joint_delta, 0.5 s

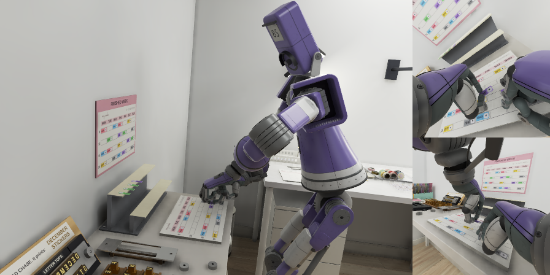R joints 47 21 -91 105 -45 -42 111, 328 176 39, 21 66 -72, 83 27 49, 0, tips 21 44 80, 18 48 125, 6 43 74, -10 40 66. L joints 87 64 -117 133 5 -75 107, 365 231 41, 5 6 -100, -98 -20 -6, 0, tips 18 -34 106, 19 -56 108, 7 -44 68, -10 -41 61. Torso joints 476. Base. Camera 246 1287 519, 14 -97 -21, -98 -16 8

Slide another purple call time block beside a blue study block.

R498499500498497501501500t500500500i500499500m500500500r500500500 L457533463506394577467499t500499499i500502499m500500500r500500501 B500500500
